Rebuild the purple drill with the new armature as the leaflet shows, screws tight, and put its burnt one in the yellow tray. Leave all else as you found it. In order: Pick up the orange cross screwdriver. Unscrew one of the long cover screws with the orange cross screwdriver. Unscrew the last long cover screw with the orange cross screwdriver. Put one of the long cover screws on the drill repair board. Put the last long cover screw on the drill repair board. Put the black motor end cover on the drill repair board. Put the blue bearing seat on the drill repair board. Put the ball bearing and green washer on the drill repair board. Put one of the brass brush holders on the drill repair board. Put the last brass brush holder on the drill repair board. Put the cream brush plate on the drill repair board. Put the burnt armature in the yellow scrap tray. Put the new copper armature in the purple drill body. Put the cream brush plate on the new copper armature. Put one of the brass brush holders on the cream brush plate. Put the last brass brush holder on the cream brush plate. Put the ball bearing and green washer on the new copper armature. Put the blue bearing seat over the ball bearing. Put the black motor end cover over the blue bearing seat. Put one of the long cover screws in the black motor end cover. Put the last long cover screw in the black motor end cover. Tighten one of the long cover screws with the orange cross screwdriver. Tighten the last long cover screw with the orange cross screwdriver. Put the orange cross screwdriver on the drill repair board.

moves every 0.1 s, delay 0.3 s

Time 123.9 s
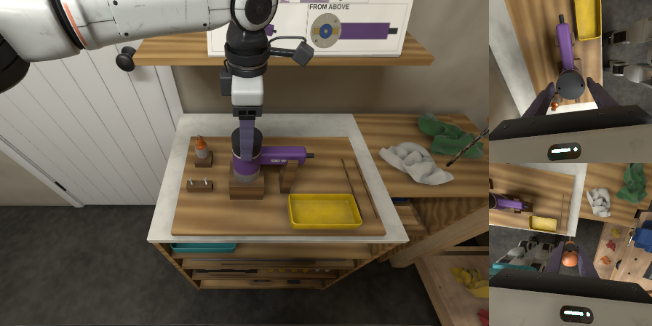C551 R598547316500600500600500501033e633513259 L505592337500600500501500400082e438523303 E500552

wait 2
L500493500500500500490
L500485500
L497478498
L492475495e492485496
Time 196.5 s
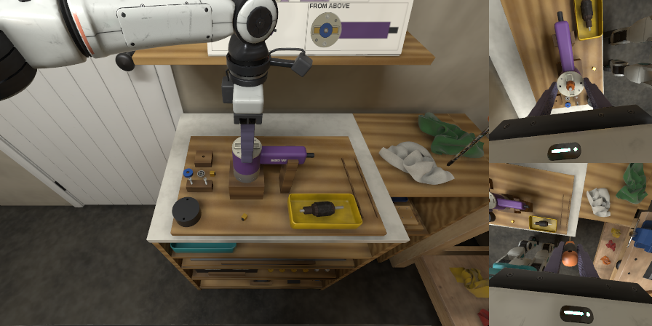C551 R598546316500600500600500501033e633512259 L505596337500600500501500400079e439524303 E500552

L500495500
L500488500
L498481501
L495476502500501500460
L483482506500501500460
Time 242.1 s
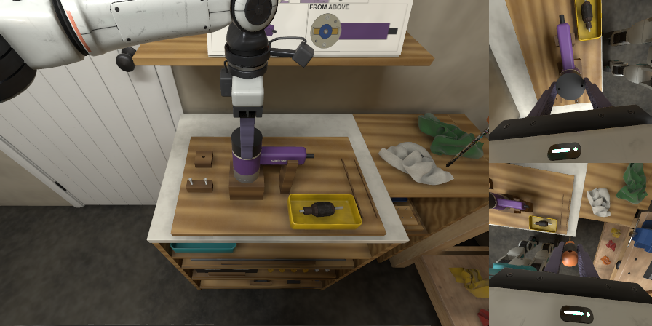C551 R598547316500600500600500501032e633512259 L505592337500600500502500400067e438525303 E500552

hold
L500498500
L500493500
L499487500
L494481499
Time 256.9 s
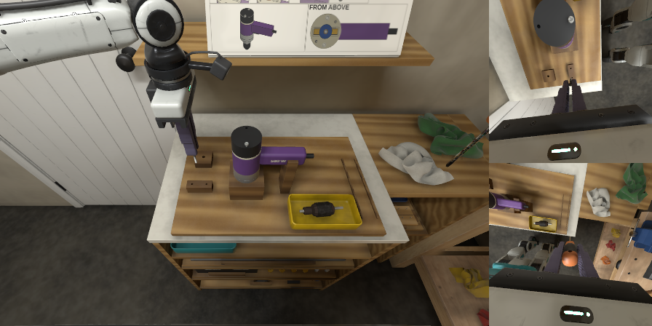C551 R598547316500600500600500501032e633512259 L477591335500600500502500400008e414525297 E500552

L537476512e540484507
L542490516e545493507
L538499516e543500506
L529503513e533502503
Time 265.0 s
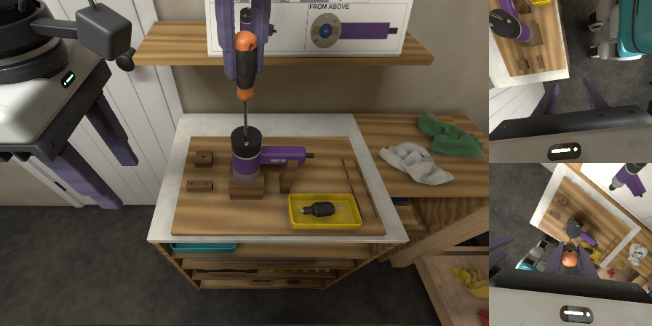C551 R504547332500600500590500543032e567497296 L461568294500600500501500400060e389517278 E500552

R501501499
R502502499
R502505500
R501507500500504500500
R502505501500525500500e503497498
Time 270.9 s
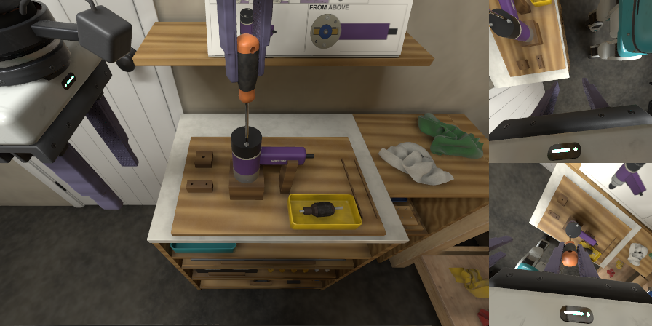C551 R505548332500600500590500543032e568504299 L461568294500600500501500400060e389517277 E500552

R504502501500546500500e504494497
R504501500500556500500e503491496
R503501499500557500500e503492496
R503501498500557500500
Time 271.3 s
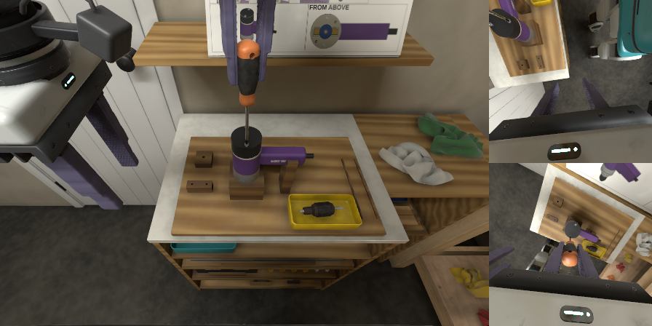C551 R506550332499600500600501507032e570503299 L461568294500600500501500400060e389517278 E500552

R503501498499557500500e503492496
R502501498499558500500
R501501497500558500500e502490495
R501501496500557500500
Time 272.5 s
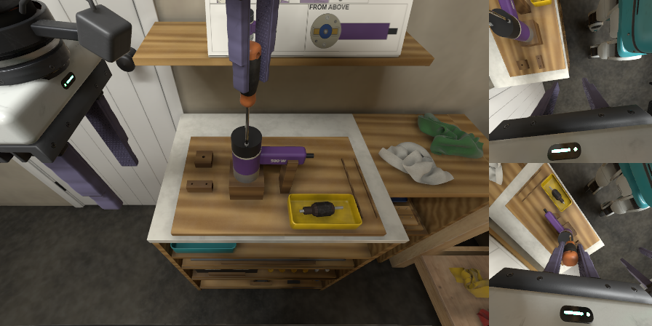C551 R507550329500600500415500448032e571490291 L461568294500600500501500400060e389517278 E500552

R496502501500557499500
R496502502500558499500e488489491
R497502502500558499500
R498502503500557500500e494495496
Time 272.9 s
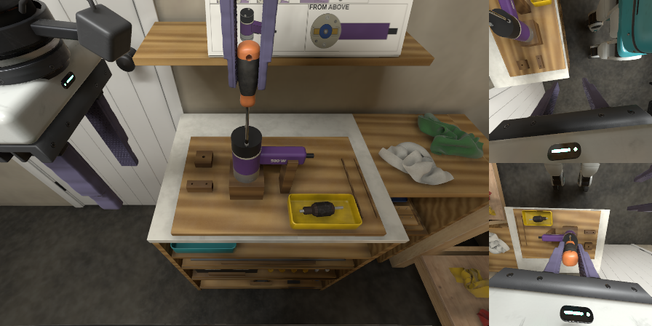C551 R505550329499600500406500533032e568485288 L461568294500600500501500400060e389517278 E500552

R499501503500553500500e499502502
R500497502500533499500
R500493500500507499500
R501493498501476500500
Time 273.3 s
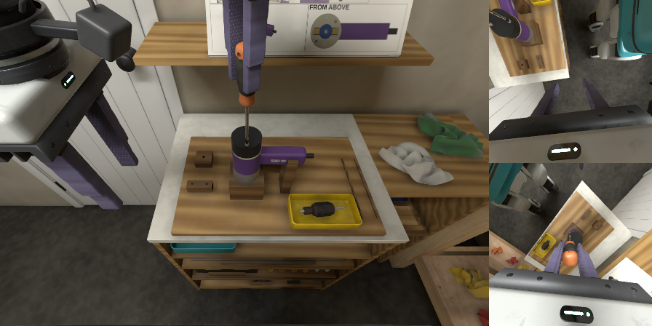C551 R504550330499600500464500593032e565483286 L461568294500600500501500400060e389517278 E500552

R501497497501453500500
R503500498500445500500
R503500499499443500500e508511508
R503500498499443499500
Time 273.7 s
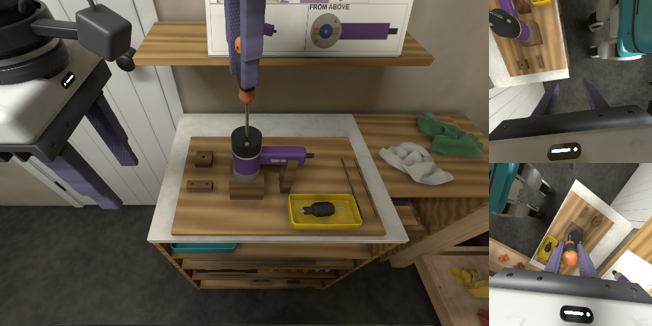C551 R504548329500600501440499580032e567485287 L461568294500600500501500400060e389517278 E500552

R504499499500443499500e505506504
R504500500500443500500e506506504
R503500501500443500500e506509506
R503500502500443500500
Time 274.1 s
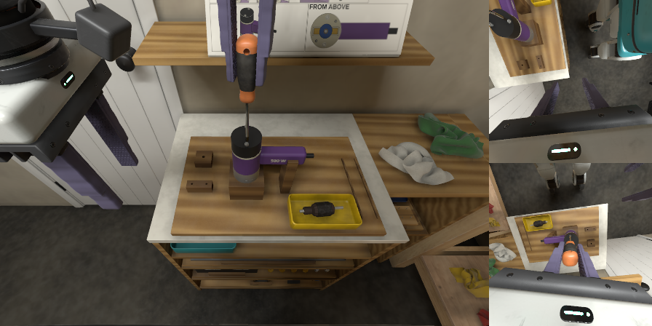C551 R506548328500600500400500504032e570489290 L461568294500600500501500400060e389517277 E500552

R503500502500442500500e504511506
R503500502500442500500
R501500503500443500500e500510506
R500500504500443500500
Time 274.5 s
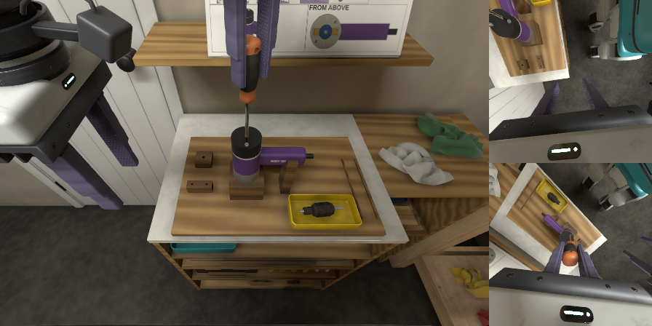C551 R507548329500600500434500425032e572494293 L461568294500600500501500400060e389517277 E500552

R500500504501443500500e499509505
R499500504501443500500e498508504
R499499503501442500500e497508505
R497500502500442500500
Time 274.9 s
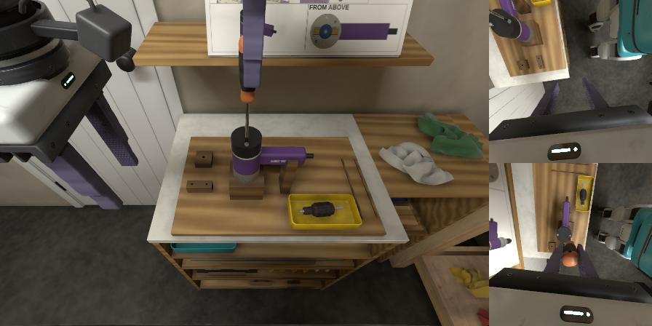C551 R508548331500600500516500401032e572499296 L461568294500600500501500400060e389517277 E500552

R497500502500443500500e495507504
R497500502500443500500e496501501
R497500501501443500500e497497499
R496500500501443500500
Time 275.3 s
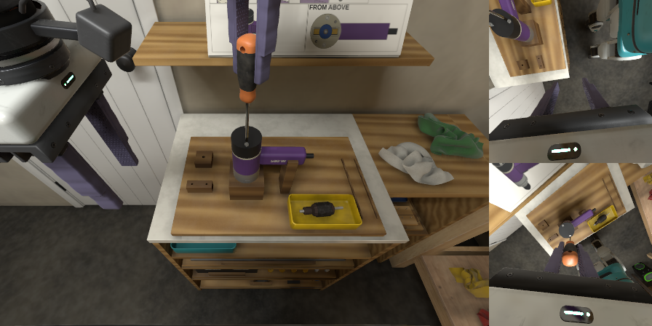C551 R507548332500600500587500451032e570502298 L461568294500600500501500400060e389517277 E500552

R496499499500446500500e497504502
R498500500499467500500e498502501
R500500500500489500500
hold
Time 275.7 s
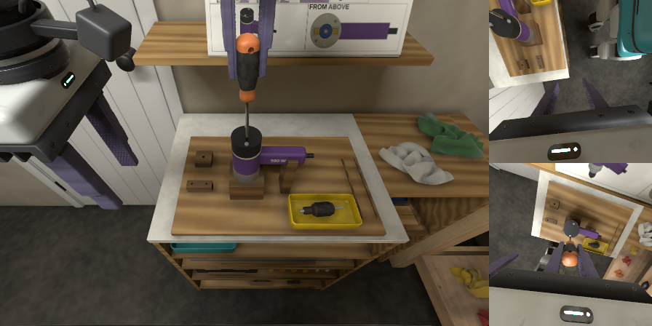C551 R505548332500600500594500534032e569503299 L461568294500600500501500400060e389517277 E500552

hold
R500504500
R500507500499504500500
R501505500499525500500
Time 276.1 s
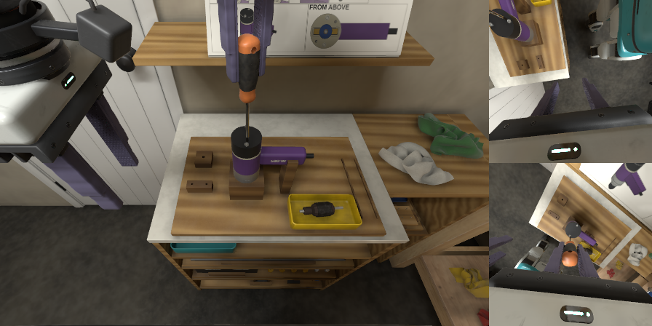C551 R505548332500600500590500543032e569503299 L461568294500600500501500400060e389517278 E500552

R503502500500547500500e504495497
R504501499500555500500
R504501499500556500500e504492496
R503501499499557500500e503491496
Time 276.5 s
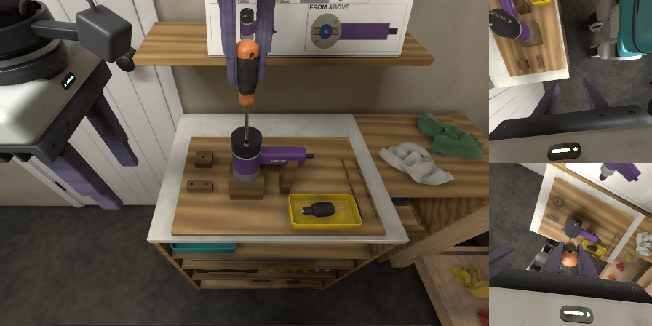C551 R506550332500600500600500507032e570503298 L461568294500600500501500400060e389517277 E500552

R503501498499558500500
R502501497500558500500e503491495
R501501497500557500500
R500501497499557500500e500490494
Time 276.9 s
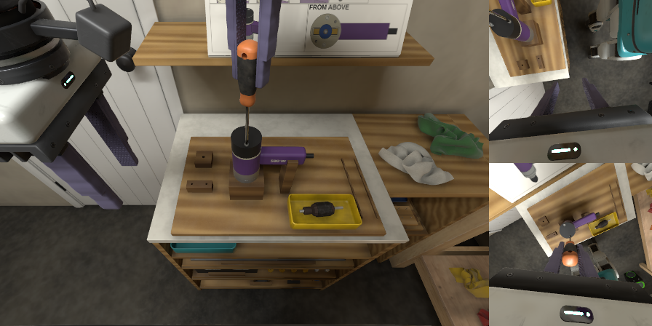C551 R507550332500600500569500427032e572500297 L461568294500600500501500400060e389517278 E500552

R500501497499557500500
R499501496500557500500e500489493
R499501496500557500500e499487492
R498501497500558500500e497488493
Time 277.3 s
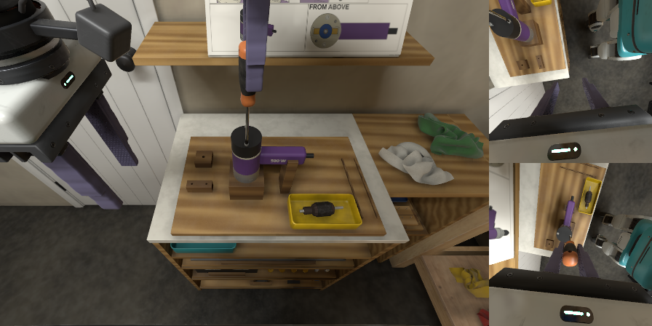C551 R508550330500600500487500401032e572495294 L461568294500600500501500400060e389517278 E500552

R497501498500558500500
R497501499500557500500e493488492
R497501499500557500500
R496501500500557500500e491488492
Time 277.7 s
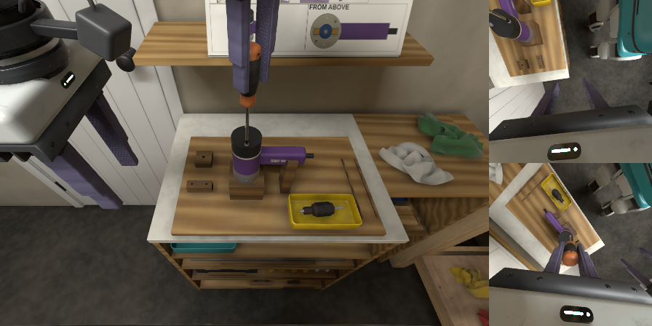C551 R507550329500600500415500448032e571490291 L461568294500600500501500400060e389517278 E500552

R496501501500557499500e489488491
R497501502500558500500e489489491
R498501502500558500500e493495496
R498501503500557500500e496500500
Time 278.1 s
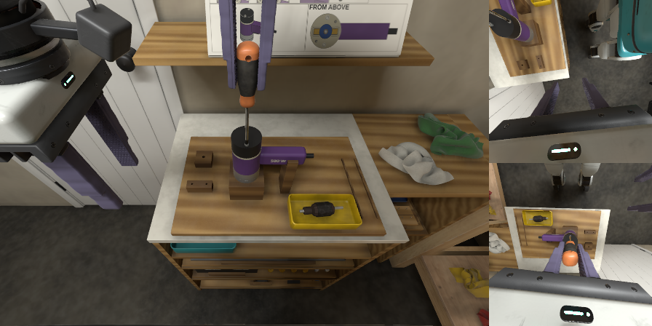C551 R505550328500600500406500533032e568484287 L461568294500600500501500400060e389517278 E500552

R499500503500553500500e496501501
R499497502500533499500
R500493500500507499500
R501493498500477500500
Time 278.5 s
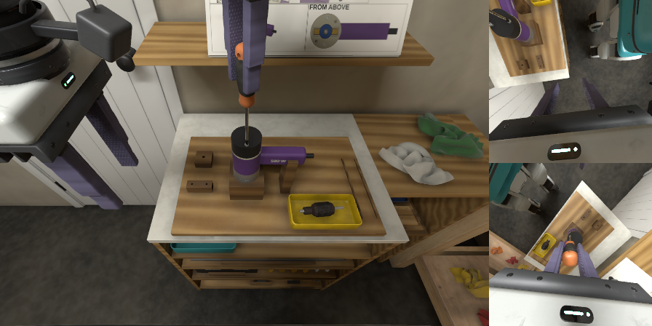C551 R504550329499600500464500593032e565483286 L461568294500600500501500400060e389517277 E500552

R502496498500453501500
R503500498500444500500e509509508
R503500498500443500500
R503499498500443500500e507510508
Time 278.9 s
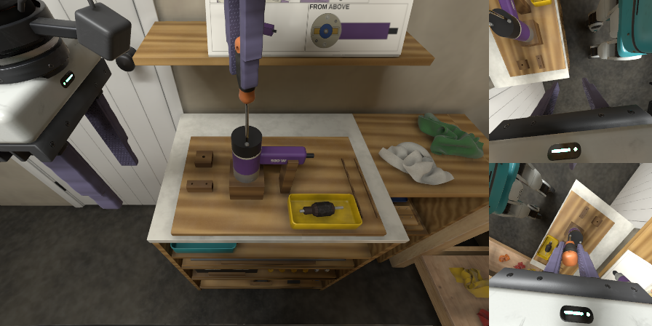C551 R504548329500600500439500580032e567485287 L461568294500600500501500400060e389517278 E500552

R503500499500443500500e506508506
R504500500500443500500e505506505
R503500501500443500500e504508505
R503500502500443499500
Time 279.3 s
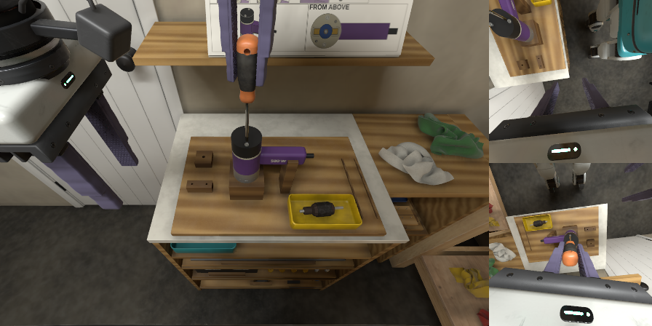C551 R506548328500600500400500504032e570489290 L461568294500600500501500400060e389517277 E500552

R503500502500443499500
R502500502500443500500e503510506
R502500503500443500500
R501500503500443500500e501509505
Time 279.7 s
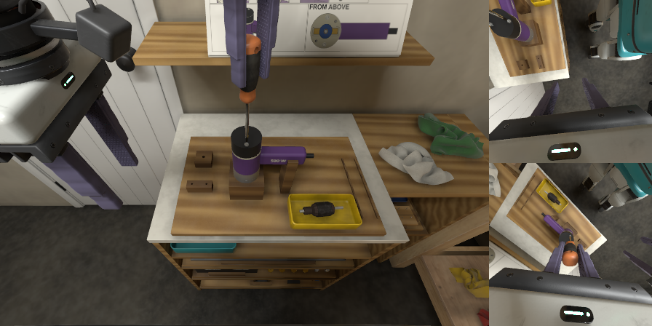C551 R507548329500600500434500425032e572494293 L461568294500600500501500400060e389517277 E500552

R500500504500442500500
R499499504501442500500e498509505
R498500503500443500500e497508504
R497500503500443500500
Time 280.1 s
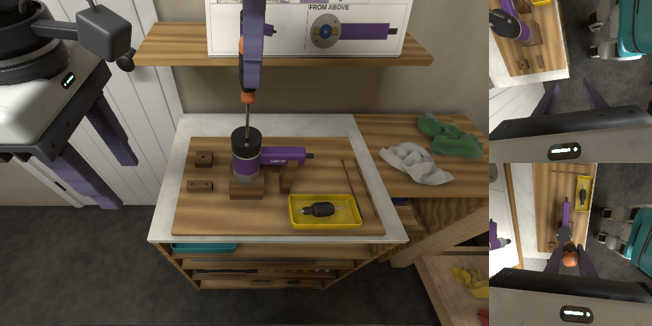C551 R508548331500600500517500401032e572498296 L461568294500600500501500400060e389517277 E500552

R497500502500443500500e497508504
R497500502500443500500e496504502
R496500501500442500500e496498499
R496500500500442501500e498499499
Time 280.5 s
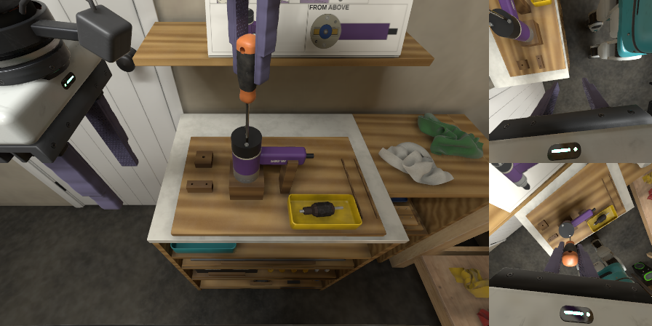C551 R507548332500600500587500450032e570502298 L461568294500600500501500400060e389517277 E500552

R497499499500447501500e499503501
R498500499500468500500
R499500500500489500500
hold
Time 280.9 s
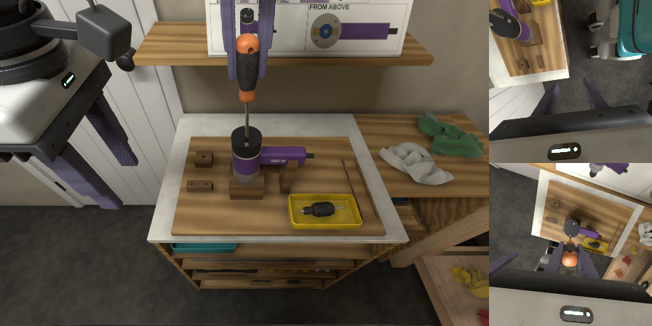C551 R505548332500600500594500534032e569502298 L461568294500600500501500400060e389517278 E500552

hold
R501503500500500500500
R501507500500504500500
R502506500500525500500
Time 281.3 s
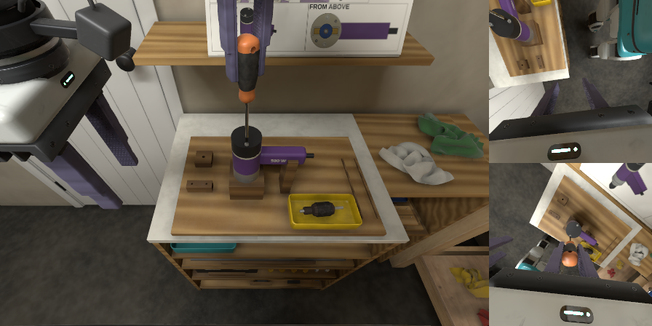C551 R505548332500600500590500543032e568503298 L461568294500600500501500400060e389517277 E500552

R503502500500546500500e504494497
R503500499500555499500
R503500499499557499500e503492495
R503500498499557500500
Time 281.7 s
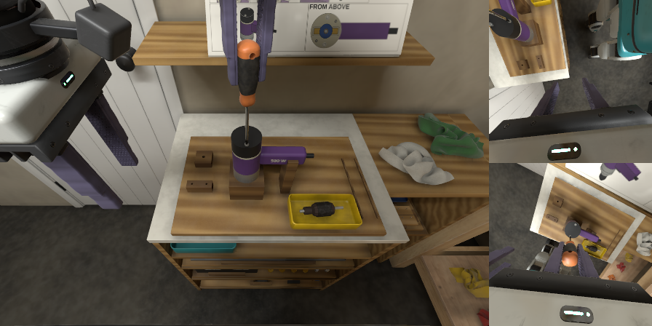C551 R506550332499600500600501507032e570502298 L461568294500600500501500400060e389517277 E500552

R503500497499557500500e504491495
R502500497499557500500
R502500497499557499500e502491494
R501500496499557499500
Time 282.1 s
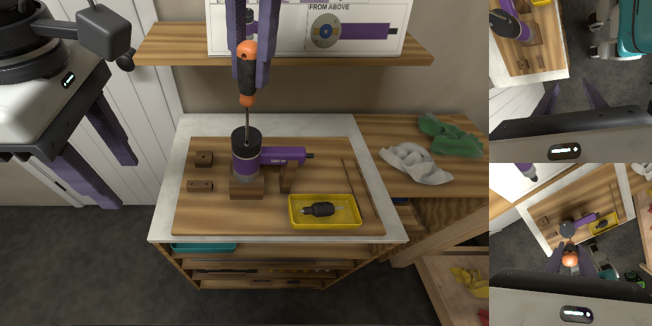C551 R507550331500600500569500427032e572499296 L461568294500600500501500400060e389517277 E500552

R500500496499557500500e501489493
R499500496500557500500e500488492
R498501496499558499500e498489492
R498501497499558500500e496488492
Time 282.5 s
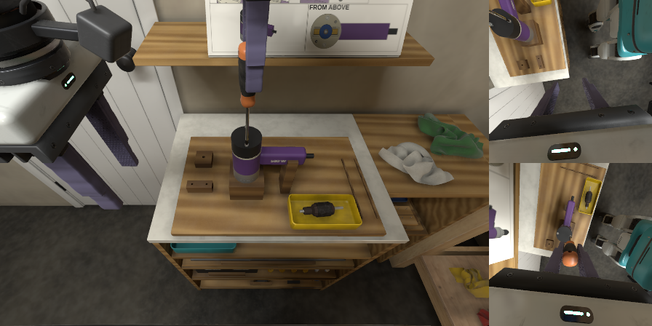C551 R508550330500600500488500401032e573494294 L461568294500600500501500400060e389517277 E500552

R498501498499557500500
R497501498500557500500
R497501499500557499500e493488491
R497501500499557499500
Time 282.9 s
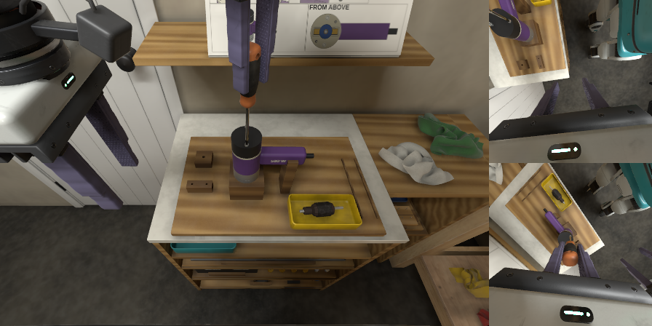C551 R507550329500600500415500447032e571489290 L461568294500600500501500400060e389517278 E500552

R497501501500558499500e491488490
R497501501500558499500
R498501502500557499500e494496495
R498501502500557499500e498502500
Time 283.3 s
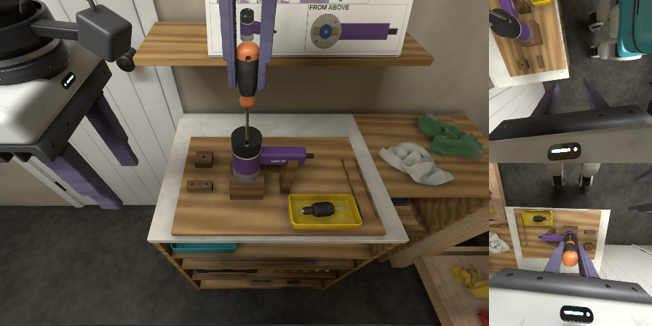C551 R505551328500600500406500533032e567484286 L461568294500600500501500400060e389517278 E500552

R499500503500553499500
R500496502500533500500
R501492500500507500500
R501493498500477500500
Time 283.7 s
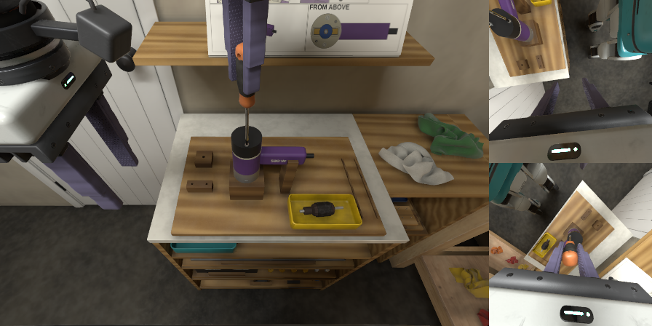C551 R504550329500600500463500593032e565483285 L461568294500600500501500400060e389517277 E500552

R501497498500453500500
R502500498500444500500e509509507
R503500498500443500500
R503499498500443500500e508510507
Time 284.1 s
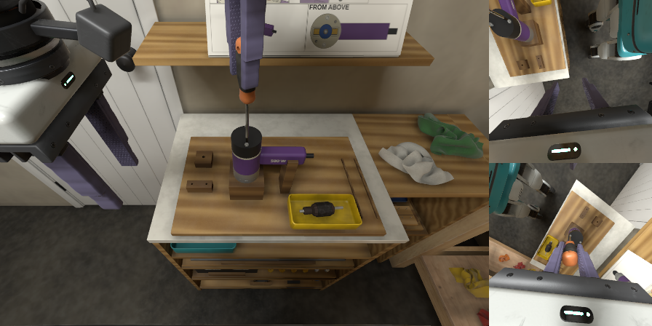C551 R504548329500600500439500579032e566485287 L461568294500600500501500400060e389517278 E500552

R503500499500443500500
R504500500500443500500e506507505
R504500501500443500500e504506504
R503500502500443500500e504509506
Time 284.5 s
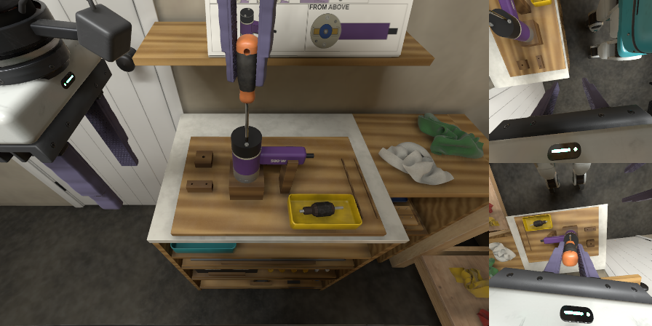C551 R506548328500600500400500503032e570489290 L461568294500600500501500400060e389517277 E500552

R502500502500443500500
R502500503501443500500e502510506
R502500503501443500500
R501500503500443499500
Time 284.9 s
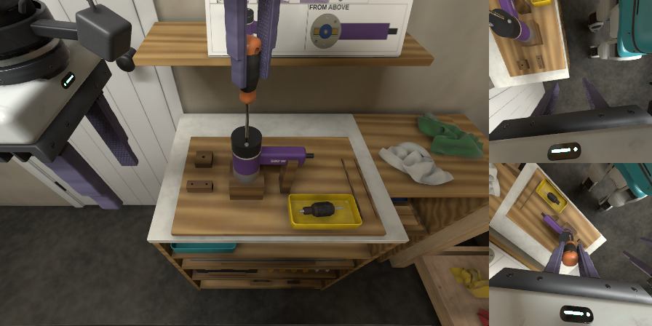C551 R507548329500600499434499425032e572493293 L461568294500600500501500400060e389517277 E500552

R499500504500443500500e498509506
R498500504500443500500e498507504
R499500503501442500500e498508504
R498500502501442500500
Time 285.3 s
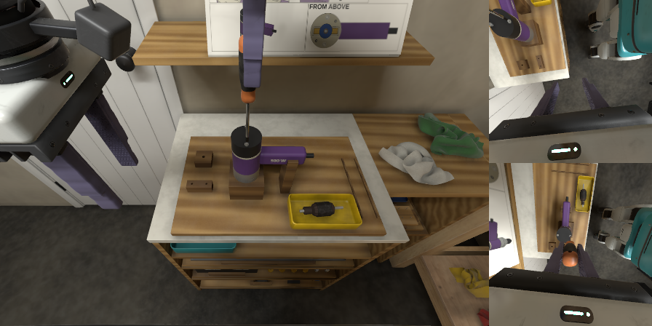C551 R507548331500600499516500401032e572498296 L461568294500600500501500400060e389517277 E500552

R497499502500443500500e497508504
R497499502500443500500
R496500501500443500500e496501501
R497501500500443500500e497496498
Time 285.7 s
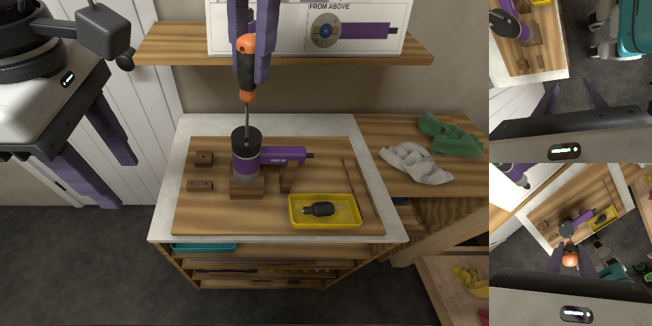C551 R507548332500600500587500451032e570502298 L461568294500600500501500400060e389517277 E500552

R497500499500446500500
R498499499500467501500
R500500500500489500500
hold
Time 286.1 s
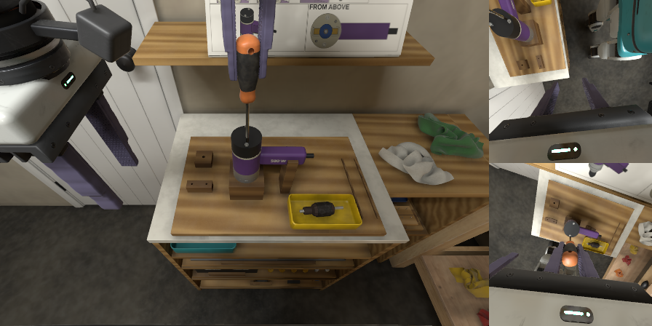C551 R505548332500600500594500534032e569502298 L461568294500600500501500400060e389517278 E500552

hold
R499503500
R500507500500504500500
R502506500500525500500e505498499
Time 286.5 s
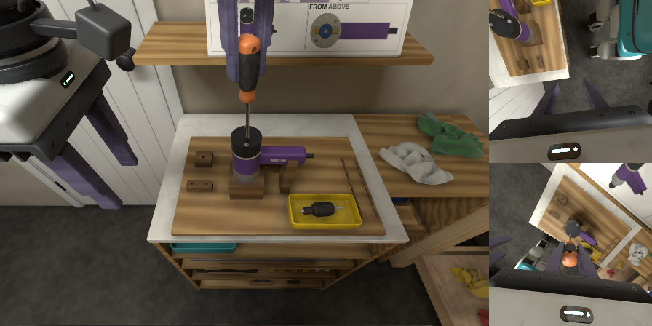C551 R505548332500600500590500543032e569503299 L461568294500600500501500400060e389517277 E500552

R503502501500547500500e505493496
R504501500500555500500
R503500499500556500500e503492496
R503500498499557500500
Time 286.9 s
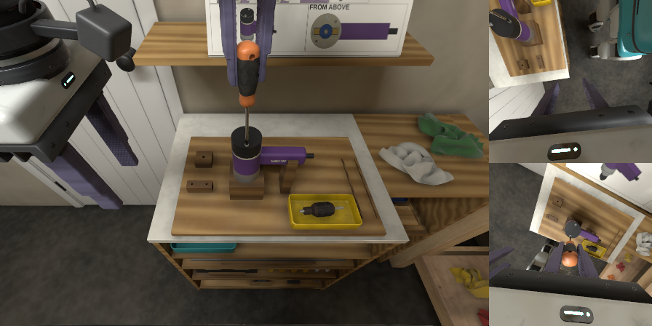C551 R506551332500600500600500507032e570502298 L461568294500600500501500400060e389517278 E500552

R503500498499558500500e502491495
R502500497499557500500
R501500497500557499500e501489493
R500501496499557499500
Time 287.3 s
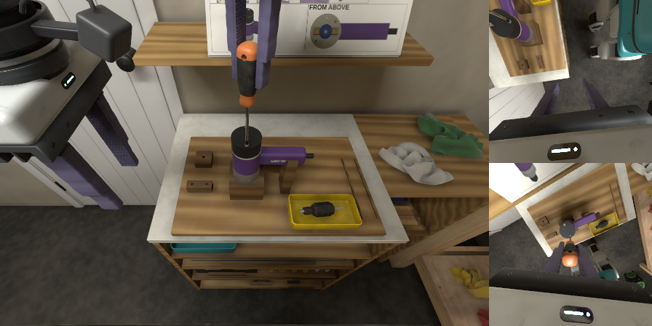C551 R507550331499600500569500427032e572499296 L461568294500600500501500400060e389517277 E500552

R500501497500557500500e500489494
R499501496500557500500
R499501497500558500500e498488492
R498501498499558500500
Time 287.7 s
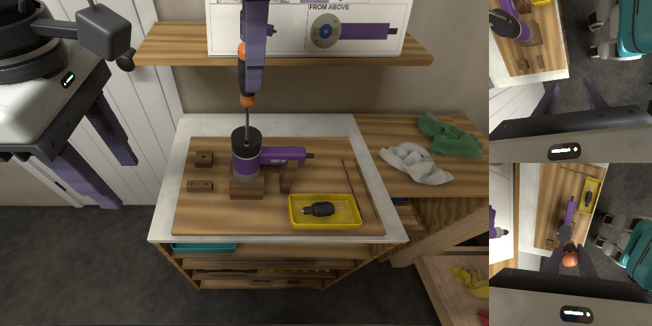C551 R507551330500600500488500401032e572494293 L461568294500600500501500400060e389517278 E500552

R497501498500557500500e495488492
R497501498500557500500
R497501499500557500500e493488491
R497501500500557500500
